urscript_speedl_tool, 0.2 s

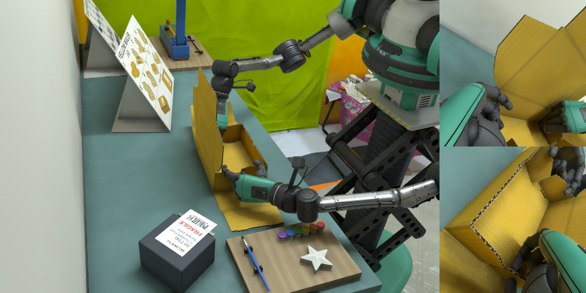R -6 662 1018, -39 91 15, 19 24 -95, 5, tips 18 31 106, 18 58 107, 6 45 63, -10 42 57, -22 41 52. L 82 623 827, -22 17 96, 97 0 22, 49, tips 21 -2 123, 16 -90 124, 6 -44 74, -10 -41 66, -21 -39 59. Base. Camera 689, 2 56 83, 100 -4 0

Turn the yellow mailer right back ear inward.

speedl(in_tool([0.000, 0.000, 0.000, 0.00, 0.00, 0.00]), a=5) # right
rq_move(217) # right
set_thumb([-0.003, -0.006, -0.001]) # right
set_index([0.000, 0.010, 0.000]) # right
set_middle([0.000, -0.008, 0.028]) # right
set_ring([0.000, -0.006, 0.020]) # right
set_little([0.004, -0.005, 0.020]) # right
speedl(in_tool([0.000, 0.000, 0.000, 0.00, 0.00, 0.00]), a=5) # left
rq_move(130) # left
set_thumb([0.000, 0.000, 0.000]) # left
set_index([0.000, 0.000, 0.000]) # left
set_middle([0.000, 0.000, 0.000]) # left
set_ring([0.000, 0.000, 0.000]) # left
set_little([0.000, 0.000, 0.000]) # left
set_base([0.000, 0.000, 0.00])
